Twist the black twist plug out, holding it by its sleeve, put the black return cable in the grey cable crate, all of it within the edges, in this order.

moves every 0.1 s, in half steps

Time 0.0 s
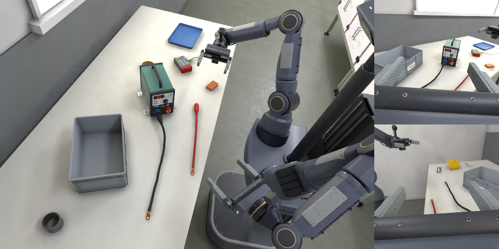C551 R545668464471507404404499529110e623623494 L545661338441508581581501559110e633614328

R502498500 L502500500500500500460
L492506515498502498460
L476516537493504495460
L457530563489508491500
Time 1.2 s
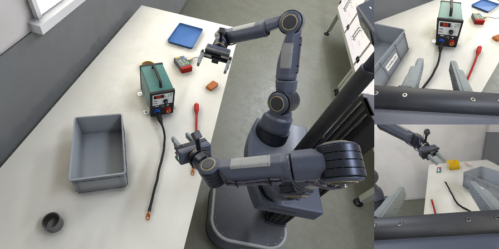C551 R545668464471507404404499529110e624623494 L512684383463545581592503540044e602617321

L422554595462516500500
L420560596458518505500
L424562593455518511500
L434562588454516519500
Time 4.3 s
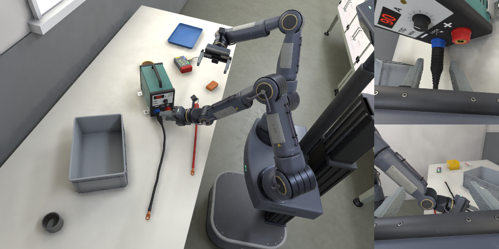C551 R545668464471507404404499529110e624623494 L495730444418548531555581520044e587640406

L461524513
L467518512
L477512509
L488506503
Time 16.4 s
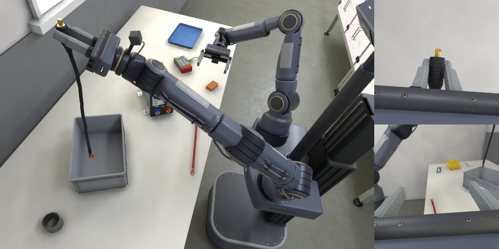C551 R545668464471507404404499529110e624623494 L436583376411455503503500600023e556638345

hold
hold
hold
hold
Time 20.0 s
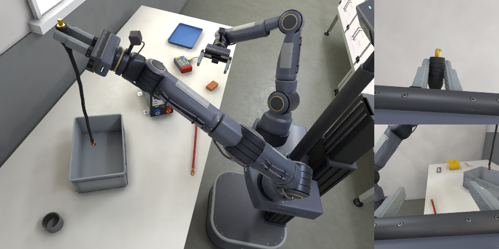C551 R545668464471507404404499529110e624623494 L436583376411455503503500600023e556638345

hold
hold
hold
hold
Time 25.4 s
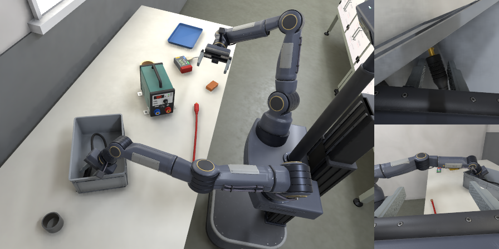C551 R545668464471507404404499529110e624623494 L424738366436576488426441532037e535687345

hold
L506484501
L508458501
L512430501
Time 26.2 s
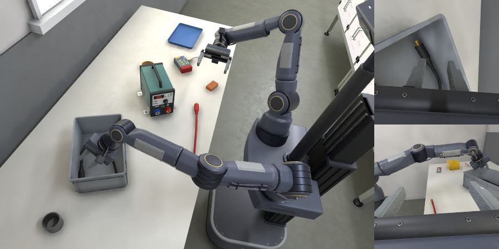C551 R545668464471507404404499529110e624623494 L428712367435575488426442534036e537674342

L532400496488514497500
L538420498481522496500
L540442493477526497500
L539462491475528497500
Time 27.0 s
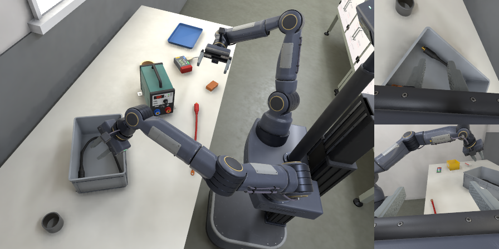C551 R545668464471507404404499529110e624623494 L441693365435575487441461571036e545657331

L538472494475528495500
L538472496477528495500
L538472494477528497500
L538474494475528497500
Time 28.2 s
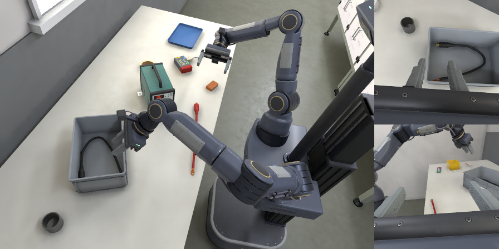C551 R545668464471507404404499529110e624623494 L459680363434574487481500598036e557644320

hold
hold
hold
hold
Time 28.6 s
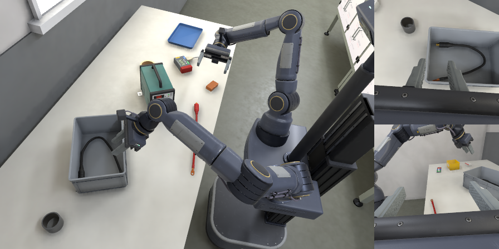C551 R545668464471507404404499529110e624623494 L459680363434574487481500598036e557644320

hold
hold
hold
hold
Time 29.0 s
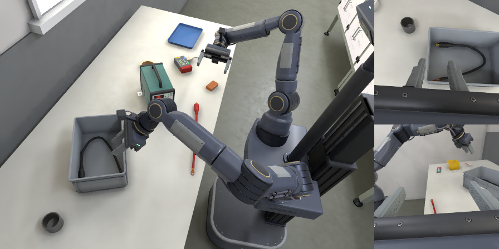C551 R545668464471507404404499529110e624623494 L459680363434574487481500598036e557644320

done
